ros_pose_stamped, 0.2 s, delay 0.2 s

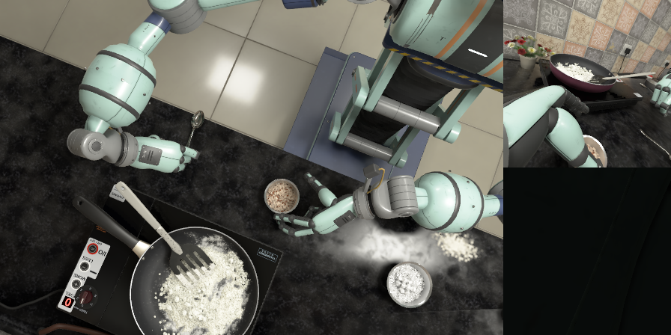R 431 -451 97, -31 9 -95, -5 99 11, 10, tips 17 29 106, 17 65 108, 6 44 74, -10 41 66. L 440 -182 100, -16 -77 -61, -98 20 1, 94, tips 15 8 124, 23 -99 126, 6 -102 125, -10 -40 66. Camera 569 -227 1111, -15 -6 -99, -38 92 0
right_pose: {position: {x: 0.4313, y: -0.4509, z: 0.0970}, orientation: {x: 0.033, y: -0.986, z: -0.049, w: 0.157}}
right_gripper: {position: 0.0101}
right_thumb: {thumb_x: 0.0172, thumb_y: 0.0290, thumb_z: 0.1064}
right_index: {index_x: 0.0175, index_y: 0.0647, index_z: 0.1081}
right_middle: {middle_x: 0.0063, middle_y: 0.0435, middle_z: 0.0744}
right_ring: {ring_x: -0.0101, ring_y: 0.0406, ring_z: 0.0663}
left_pose: {position: {x: 0.4402, y: -0.1818, z: 0.1001}, orientation: {x: 0.570, y: -0.694, z: 0.276, w: 0.343}}
left_gripper: {position: 0.0939}
left_thumb: {thumb_x: 0.0150, thumb_y: 0.0082, thumb_z: 0.1242}
left_index: {index_x: 0.0233, index_y: -0.0991, index_z: 0.1264}
left_middle: {middle_x: 0.0058, middle_y: -0.1024, middle_z: 0.1253}
left_ring: {ring_x: -0.0097, ring_y: -0.0401, ring_z: 0.0664}

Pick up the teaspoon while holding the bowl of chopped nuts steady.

right_pose: {position: {x: 0.4424, y: -0.4514, z: 0.0585}, orientation: {x: -0.026, y: -0.998, z: -0.053, w: 0.021}}
right_gripper: {position: 0.0103}
right_thumb: {thumb_x: 0.0170, thumb_y: 0.0286, thumb_z: 0.1065}
right_index: {index_x: 0.0172, index_y: 0.0648, index_z: 0.1081}
right_middle: {middle_x: 0.0063, middle_y: 0.0435, middle_z: 0.0745}
right_ring: {ring_x: -0.0101, ring_y: 0.0406, ring_z: 0.0664}
left_pose: {position: {x: 0.4396, y: -0.1821, z: 0.1005}, orientation: {x: 0.570, y: -0.694, z: 0.276, w: 0.343}}
left_gripper: {position: 0.0935}
left_thumb: {thumb_x: 0.0151, thumb_y: 0.0082, thumb_z: 0.1245}
left_index: {index_x: 0.0242, index_y: -0.1021, index_z: 0.1252}
left_middle: {middle_x: 0.0059, middle_y: -0.1024, middle_z: 0.1253}
left_ring: {ring_x: -0.0097, ring_y: -0.0395, ring_z: 0.0662}
